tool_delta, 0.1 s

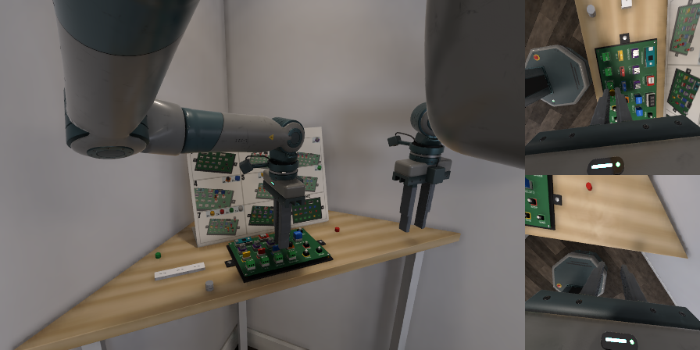R 370 352 645, 0 100 0, 93 0 36, 40. L 45 380 618, 0 100 0, -36 0 93, 13. Base. Camera 449, 0 32 95, 100 0 0

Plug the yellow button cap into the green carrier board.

R500500500 L444496507500499500487 B500500500
